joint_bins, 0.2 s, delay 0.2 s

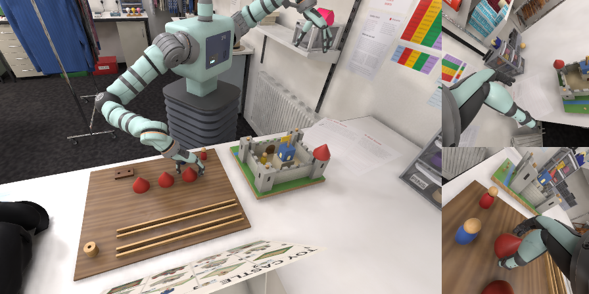R joints -27 54 24 113 104 -78 -17, 280 -458 986, -1 0 -100, 83 56 -1, 62, tips 13 2 104, 18 75 105, 4 77 105. L joints 126 42 -86 92 121 -96 106, 468 -6 1354, 0 0 -100, -100 0 0, 81, tips 13 10 103, 18 -89 104, 3 -90 105. Torso joints 379. Base. Camera 666 -845 1567, -42 64 -65, 82 58 4

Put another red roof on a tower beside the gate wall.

128 127 128 128 128 129 127 149 128 128 128 128 126 128 128 125 128 128 128 128 128 128 128 128 255 128 128 128 128 128 128 128 128 128 128 128 128 128
